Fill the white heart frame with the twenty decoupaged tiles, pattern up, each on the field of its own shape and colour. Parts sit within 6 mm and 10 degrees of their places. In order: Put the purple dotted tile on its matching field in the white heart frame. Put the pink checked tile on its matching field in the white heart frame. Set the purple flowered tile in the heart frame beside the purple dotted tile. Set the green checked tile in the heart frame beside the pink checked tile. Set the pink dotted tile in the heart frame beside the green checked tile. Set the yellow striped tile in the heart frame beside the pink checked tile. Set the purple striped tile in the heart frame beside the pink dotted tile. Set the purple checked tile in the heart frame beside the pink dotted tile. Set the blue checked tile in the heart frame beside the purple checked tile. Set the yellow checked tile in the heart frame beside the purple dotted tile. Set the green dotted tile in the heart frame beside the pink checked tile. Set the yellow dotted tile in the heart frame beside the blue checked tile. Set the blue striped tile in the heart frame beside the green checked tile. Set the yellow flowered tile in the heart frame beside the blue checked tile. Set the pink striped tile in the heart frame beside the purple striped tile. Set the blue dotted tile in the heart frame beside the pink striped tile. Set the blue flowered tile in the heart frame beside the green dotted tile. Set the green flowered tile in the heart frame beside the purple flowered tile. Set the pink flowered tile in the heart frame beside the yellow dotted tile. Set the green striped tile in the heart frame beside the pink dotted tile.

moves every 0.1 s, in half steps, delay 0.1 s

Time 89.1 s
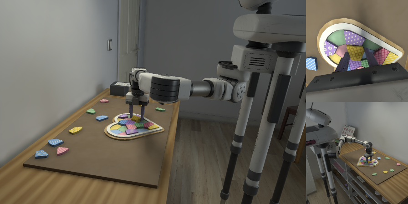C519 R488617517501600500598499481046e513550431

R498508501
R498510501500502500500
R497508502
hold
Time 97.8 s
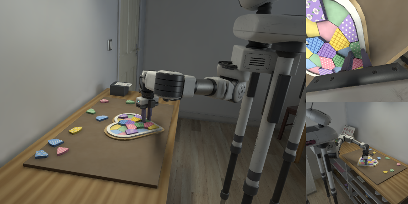C519 R501619515501600500578499563024e516546428

hold
hold
R500494500
R500484500
R500476510500498500516
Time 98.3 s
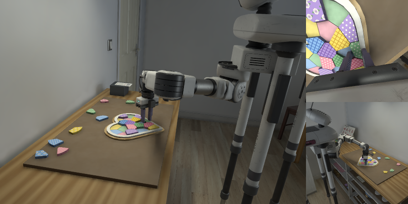C519 R501619515501600500578499563032e516546428

R497472527
R493472552500498500500
R489478577500496500500
R487486595500496500500
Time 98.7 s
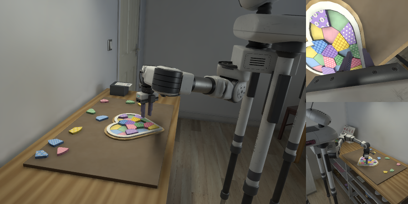C519 R500613521501600500577499564032e513543433

R485490607500496500500
R484494615501494502500
R483498618501494502500
R485502616503494500500
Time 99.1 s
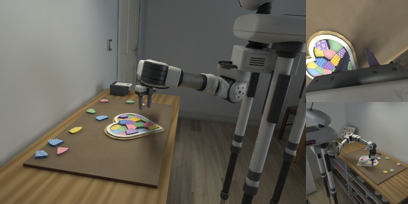C519 R497610543501600500575499567048e503542454

R485504616503494500500e478518610
R485510609
R487520598500496500500
R488524580
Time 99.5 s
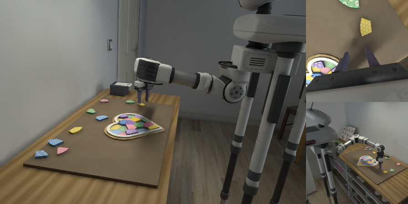C519 R494611567501600501572498569048e498545477

R490526559501496502500
R494524536
R497518520
R499510508
